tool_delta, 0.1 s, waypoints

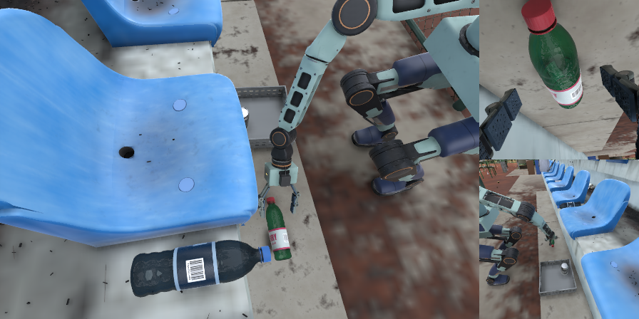R 165 873 234, 3 78 -63, 98 9 16, 103. Camera 1049, 3 89 45, 100 -3 0

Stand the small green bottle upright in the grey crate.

R485499551495502506495
